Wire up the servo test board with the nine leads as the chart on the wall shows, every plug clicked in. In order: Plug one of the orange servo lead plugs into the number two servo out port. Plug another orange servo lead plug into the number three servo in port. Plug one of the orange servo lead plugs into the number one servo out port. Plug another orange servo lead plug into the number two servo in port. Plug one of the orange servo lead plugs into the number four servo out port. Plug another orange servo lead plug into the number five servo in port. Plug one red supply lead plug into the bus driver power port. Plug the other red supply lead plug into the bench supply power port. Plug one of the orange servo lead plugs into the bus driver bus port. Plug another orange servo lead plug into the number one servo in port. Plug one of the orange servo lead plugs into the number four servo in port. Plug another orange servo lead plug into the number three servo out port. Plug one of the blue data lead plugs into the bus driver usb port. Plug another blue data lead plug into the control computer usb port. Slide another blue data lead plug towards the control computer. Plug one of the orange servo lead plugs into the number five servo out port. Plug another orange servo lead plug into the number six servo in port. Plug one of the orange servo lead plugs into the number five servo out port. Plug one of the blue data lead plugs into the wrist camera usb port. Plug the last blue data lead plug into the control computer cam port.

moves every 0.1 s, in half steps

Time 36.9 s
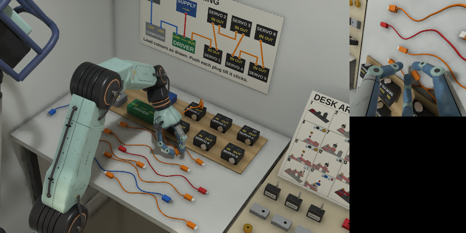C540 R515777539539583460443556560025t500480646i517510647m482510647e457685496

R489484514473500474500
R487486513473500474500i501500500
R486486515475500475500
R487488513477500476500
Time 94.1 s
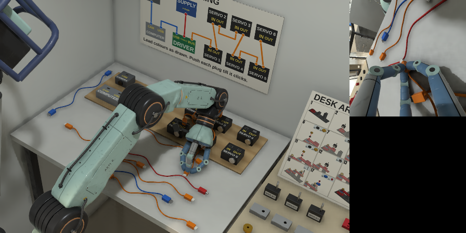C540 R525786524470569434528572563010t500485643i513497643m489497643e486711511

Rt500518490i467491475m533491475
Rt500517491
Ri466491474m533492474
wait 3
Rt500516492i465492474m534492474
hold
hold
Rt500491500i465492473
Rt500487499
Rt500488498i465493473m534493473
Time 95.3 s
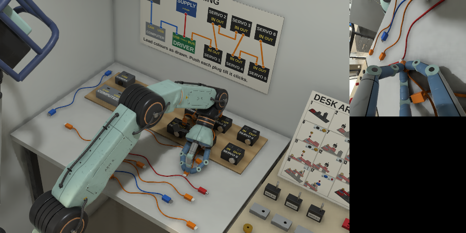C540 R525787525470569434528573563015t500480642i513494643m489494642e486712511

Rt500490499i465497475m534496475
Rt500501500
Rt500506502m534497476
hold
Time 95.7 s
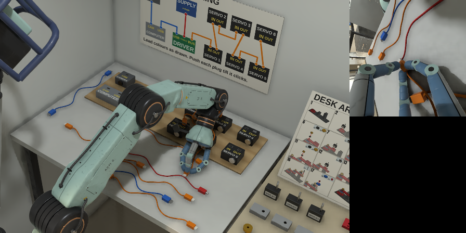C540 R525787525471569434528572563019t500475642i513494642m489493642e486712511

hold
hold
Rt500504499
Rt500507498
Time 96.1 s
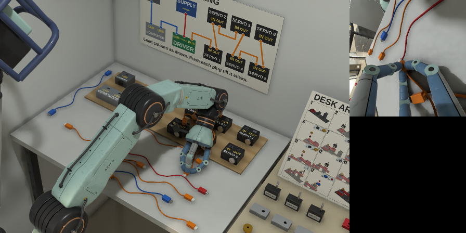C540 R525787525471569434528572563017t500478644i513494642m489493642e486712511

Rt500510497
R500500500t500511495
R500490500t500511495
R500480500t500511494
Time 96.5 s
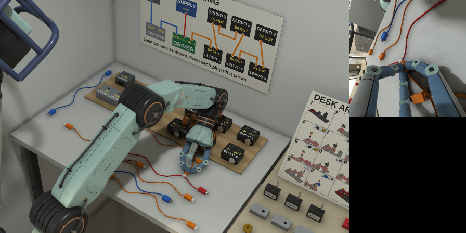C540 R525786525471569434528572563012t500484642i513495643m489494643e486711511

R500472500
R500470500
R502466501
R502464501
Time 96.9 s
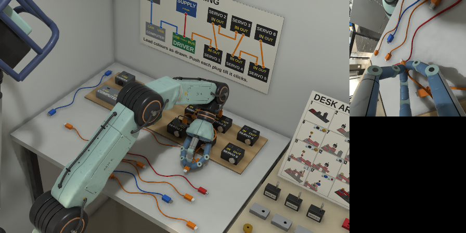C540 R525780525471570434528572564010t500486640i513496643m489495643e484709509

R500476500
hold
hold
hold
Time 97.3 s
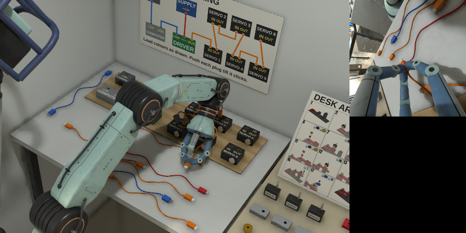C540 R525777525471569434528572564010t500486640i513496643m489495643e484708509

R500470504510500495500
R500438512523502489500
R500424519532502487500
R501430529532502487500
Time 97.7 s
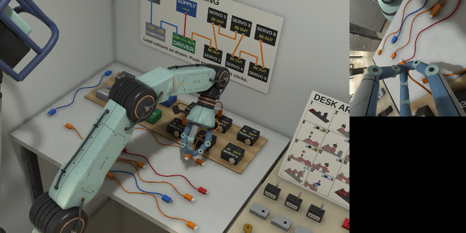C540 R525767527475580445533560573010t500486640i513496643m489495643e479700504

R503434542531502484500
R504438551531502484500
R502448558533502485500
R503456560531502484500
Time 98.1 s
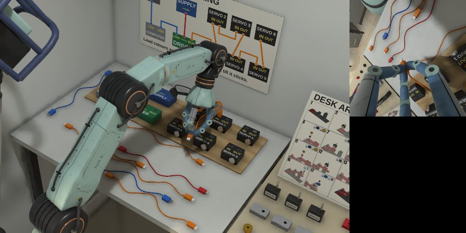C540 R526754538485593466540538584010t500486640i513496643m489495643e474694500

R504460566531502484500
R505466569531502484500
R504472570531502484500
R504476570532502482500
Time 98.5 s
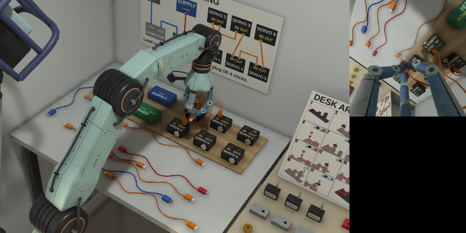C540 R528746554497599487544513589010t500486640i513496643m490495643e471692499

R505484573530502481500
R505490573530502481500
R502496577530502481500
R502502577530502481500
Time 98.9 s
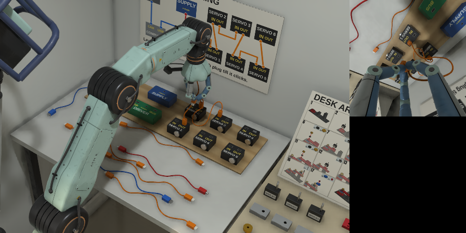C540 R529744570511599509546487588010t500486640i513496643m490495643e467690499

R504510575530502481500
R505518573530504481500
R502528569531504479500
R502540567531502479500
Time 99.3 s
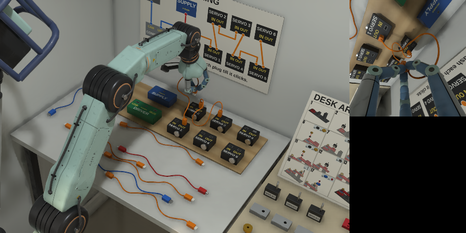C540 R531747587525592530544462581010t500486640i513496643m490495643e464688498

R502550558529502480500
R502560546529504480500
R501568533529504480500
R497568520525502482500
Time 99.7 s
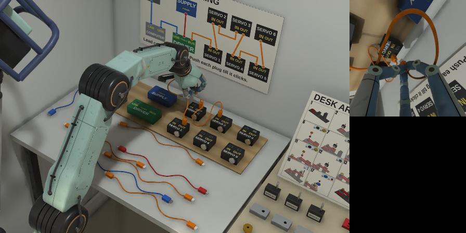C540 R532758598539579547539440570010t500487640i513496643m490496643e462688498

R496556510516500489500
R498538503
R500522500
hold
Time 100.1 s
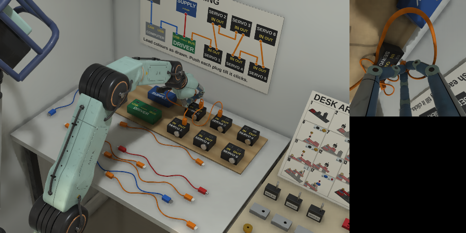C540 R532767600543574552536433565010t500487640i513496643m490496643e462688499

hold
hold
hold
R499506497502502501500
R499510495
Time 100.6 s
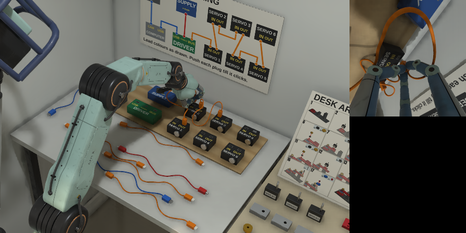C540 R532767600543574552536433565010t500487640i513496643m490496643e462688499

R498510496502502501500
R500508500
R500510500
R500512500
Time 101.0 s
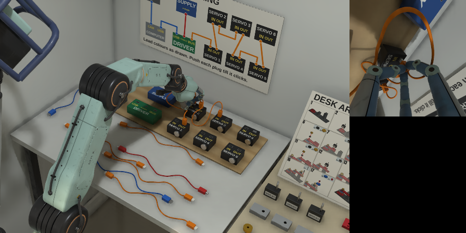C540 R531769599543573553537432564009t500487640i513496643m490496643e462688499

R500512500
R500512500
R500512500
hold
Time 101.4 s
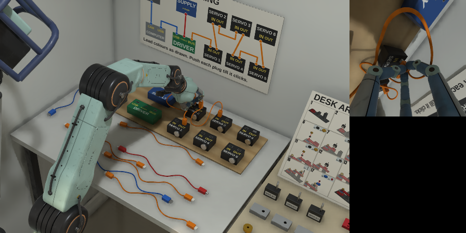C540 R531770599543573553536432564009t500488640i513496643m490497643e462689500

hold
R500514500
R500520500
R500524500
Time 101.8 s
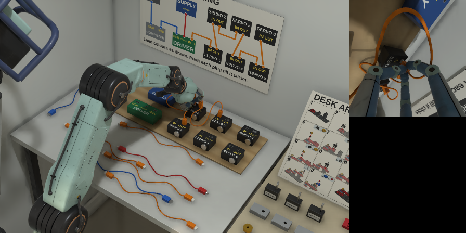C540 R531770599544573553536432564008t500488639i513497644m490498643e463689500

R502526501
R502526501t500485506
Rt500477509
Rt500474509
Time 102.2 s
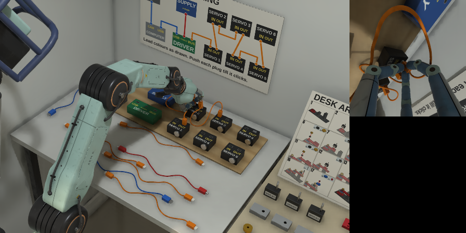C540 R531771599544572553536431563015t500477644i514498644m491499643e463689500

Rt500497502
Rt500509497
Rt500517493
R503528499t500506498
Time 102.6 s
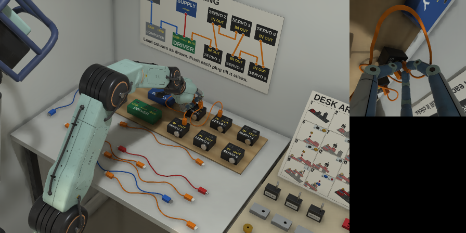C540 R531771599544572553536431563012t500481643i514497644m491500643e463689500

R503530499
hold
hold
Rt500499500
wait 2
